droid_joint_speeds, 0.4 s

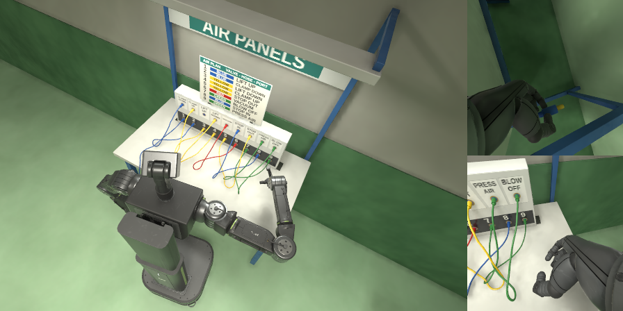R joints 86 104 -81 127 88 -65 84, 394 -375 1051, 9 62 -78, 65 -63 -42, 14, tips 14 21 91, 14 58 91, 6 37 63, -8 34 56, -17 33 50. L joints 11 44 -100 61 -67 -63 92, 290 391 563, 54 63 -56, -74 67 4, 4, tips 15 -26 90, 15 -48 91, 5 -37 60, -9 -34 53, -18 -33 48. Torso joints 739. Base. Camera -326 -316 2212, 58 10 -81, 31 -94 10

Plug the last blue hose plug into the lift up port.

[0.00, 0.00, 0.00, 0.00, 0.00, 0.00, 0.00, 0.82, 0.000, 0.000, 0.000, 0.000, 0.000, 0.000, 0.000, 0.000, 0.000, 0.000, 0.000, 0.000, 0.000, 0.000, 0.000, 0.00, 0.00, 0.00, 0.00, 0.00, 0.00, 0.00, 1.00, -0.001, 0.011, 0.008, -0.002, -0.009, 0.009, 0.000, 0.000, -0.004, 0.000, 0.000, -0.004, 0.000, 0.000, -0.006, 0.000, 0.000, 0.000, 0.000]
